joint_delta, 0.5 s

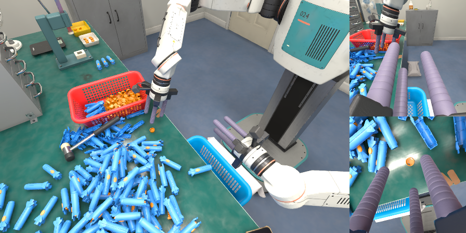R joints 97 41 73 91 58 75 10, 732 -189 842, 34 2 -94, 37 -92 11, 60. L joints 57 54 109 95 150 59 -102, 607 57 951, 1 -100 0, -98 -1 21, 42. Torso joints 669. Camera 933 310 1439, -34 -56 -75, -84 54 -2

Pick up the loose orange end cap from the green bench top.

R473401485313619591334480 L500500500501500500500500
